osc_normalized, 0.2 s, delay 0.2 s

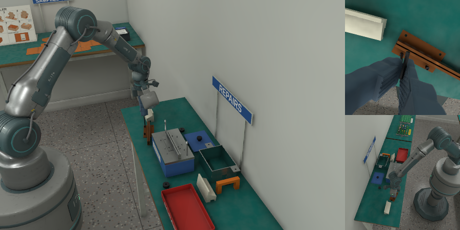R 448 433 90, 0 0 -100, 14 -99 0, 3. Base. Camera 438 -901 898, 9 84 -53, 99 -13 -3

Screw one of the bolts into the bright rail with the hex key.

[0.002, 0.004, 0.018, 0.000, 0.000, 0.000, 1.00, 0.000, 0.000, 0.000]
